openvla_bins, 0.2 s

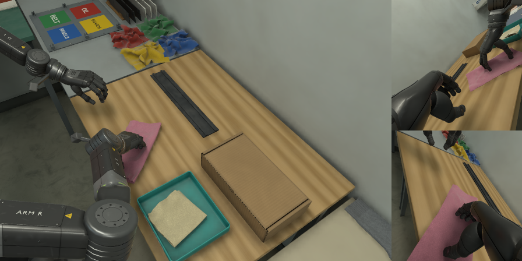R -231 85 1017, 1 64 76, 29 -73 62, 77, tips 15 1 125, 22 93 126, 4 93 125, -13 93 122, -28 95 107. L -354 -109 1078, 41 63 66, -90 19 38, 28, tips 15 -25 124, 21 -68 126, 4 -69 125, -13 -69 122, -28 -71 109. Base. Camera 841, 0 -65 -76

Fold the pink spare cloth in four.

128 129 126 128 138 139 202 128 128 128 127 127 128 128 128 128 128 125 128 128 125 129 128 128 128 128 128 128 76 128 128 128 128 128 128 128 128 128 128 128 128 128 128 128 128 128 128
